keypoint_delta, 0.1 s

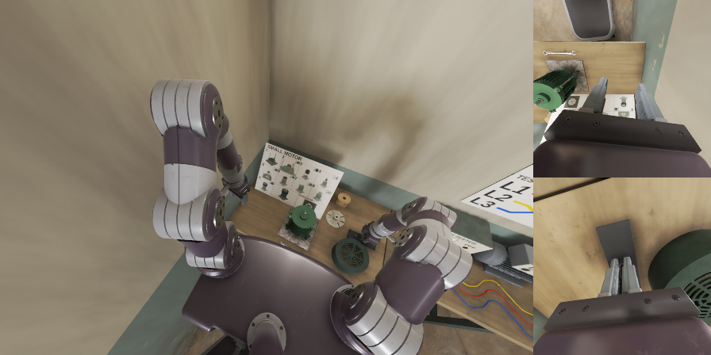R 496 924 253, 0 100 1, -51 0 -86, 9. L -113 649 345, 0 100 0, -78 0 62, 50. Base. Camera 948, 0 83 56, 100 0 0

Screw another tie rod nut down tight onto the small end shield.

R501493501495500492503500507 L500500500500500500500500500 B500500500
